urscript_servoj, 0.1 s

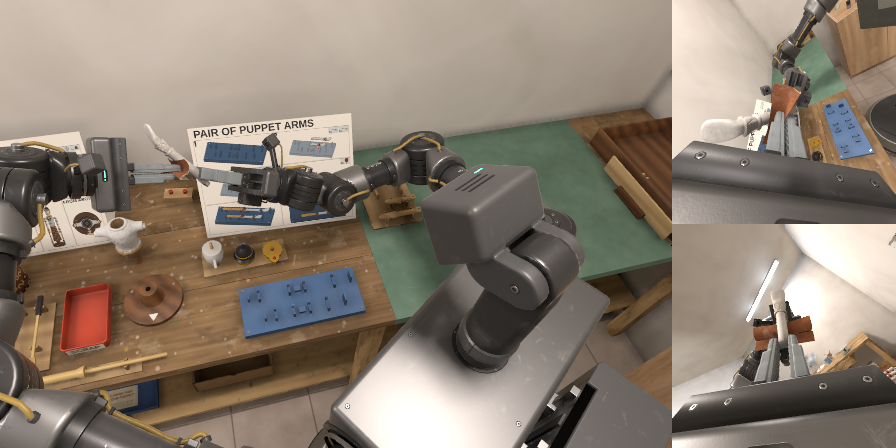R joints 67 29 -84 109 32 -2 -74, 571 25 454, 39 77 50, 82 -4 -57, 14. L joints 107 29 -94 70 -39 68 16, 586 72 480, -30 -88 -38, -49 48 -73, 2. Torso joints 744. Base. Camera 48 292 1047, 38 -47 -80, -73 -68 5
servoj([1.1618, 0.5103, -1.4661, 1.8985, 0.5649, -0.0302, -1.2961]) # right
rq_move(223) # right
servoj([1.8751, 0.5105, -1.6405, 1.2234, -0.6742, 1.1903, 0.2725]) # left
rq_move(249) # left
set_torso([0.744])
set_base([0.000, 0.000, 0.0000])

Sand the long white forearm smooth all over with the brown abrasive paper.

servoj([1.1643, 0.5101, -1.4669, 1.9016, 0.5618, -0.0333, -1.2966]) # right
rq_move(255) # right
servoj([1.8741, 0.5109, -1.6365, 1.2268, -0.6769, 1.1874, 0.2722]) # left
rq_move(243) # left
set_base([0.000, 0.000, -0.0003])
